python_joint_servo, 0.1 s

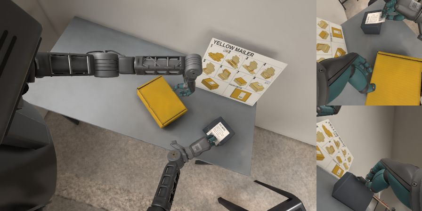R joints 47 33 -82 69 111 52 -51, 727 -197 84, 90 -3 -44, 44 11 89, 0, tips 15 42 123, 24 52 126, 6 52 125, -10 42 56. L joints 62 1 -36 46 33 -94 -5, 649 91 133, -43 25 -87, -74 44 50, 36, tips 15 -21 124, 24 -72 125, 6 -72 125, -10 -40 66. Torso joints 309. Base. Camera 310 -165 913, 25 26 -93, 91 -38 14
right.servo_j([0.824, 0.573, -1.427, 1.206, 1.930, 0.910, -0.890])
right.gripper.move(0.000)
right.move_thumb(0.015, 0.042, 0.123)
right.move_index(0.024, 0.052, 0.126)
right.move_middle(0.006, 0.052, 0.125)
right.move_ring(-0.010, 0.042, 0.056)
left.servo_j([1.082, 0.013, -0.626, 0.809, 0.579, -1.641, -0.093])
left.gripper.move(0.036)
left.move_thumb(0.015, -0.021, 0.124)
left.move_index(0.024, -0.072, 0.125)
left.move_middle(0.006, -0.072, 0.125)
left.move_ring(-0.010, -0.040, 0.066)
torso.move(0.309)
base.move(0.000, 0.000, 0.000)

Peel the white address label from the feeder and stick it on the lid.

right.servo_j([0.799, 0.618, -1.423, 1.281, 1.948, 0.923, -0.928])
right.move_thumb(0.020, 0.076, 0.103)
right.move_index(0.018, 0.029, 0.114)
right.move_middle(0.004, 0.033, 0.113)
right.move_ring(-0.010, 0.043, 0.056)
left.servo_j([1.067, 0.020, -0.627, 0.836, 0.579, -1.652, -0.084])
left.move_index(0.024, -0.073, 0.125)
